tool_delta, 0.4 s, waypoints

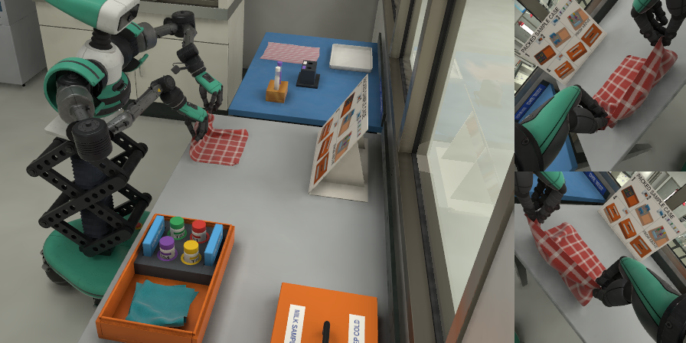R -169 915 1597, 0 100 0, 98 0 19, 0, tips 16 40 125, 22 51 126, 4 47 125, -13 47 121, -28 49 109. L -137 919 1799, 1 100 0, -87 0 48, 0, tips 14 -39 125, 21 -50 126, 4 -51 126, -13 -47 121, -27 -49 109. Base. Camera 1014, 2 55 83, 100 -4 0

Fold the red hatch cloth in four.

R480557517500499499501t501519492i498489496m501495497l500501500 L479444518500499500500t503479492i499512495m500506497r500499500l500500500 B500500500
